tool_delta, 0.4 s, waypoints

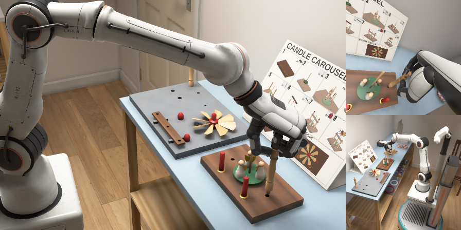R 253 635 826, 2 100 -1, 100 -2 -9, 4, tips 24 48 154, 26 83 157, 9 64 89, -15 60 80, -31 59 72. Base. Camera 1609, 0 53 85, 100 0 0

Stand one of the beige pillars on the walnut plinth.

R502498502500500500496t501509496i502491495m500500500r500500500l501499501 B500500500
